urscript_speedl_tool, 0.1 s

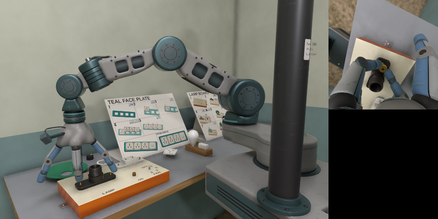R -262 290 645, 0 100 0, -31 0 95, 15, tips 0 -17 158, 102 0 153, 0 17 157, -102 0 154. Base. Camera 374, 0 15 99, 100 2 0

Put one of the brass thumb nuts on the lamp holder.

speedl(in_tool([0.002, 0.001, 0.040, 0.00, 0.00, 0.00]), a=5)
rq_move(255)
set_thumb([0.000, 0.000, 0.000])
set_index([0.000, 0.000, 0.000])
set_middle([0.000, 0.000, 0.000])
set_ring([0.000, 0.000, 0.000])
set_base([0.000, 0.000, 0.00])
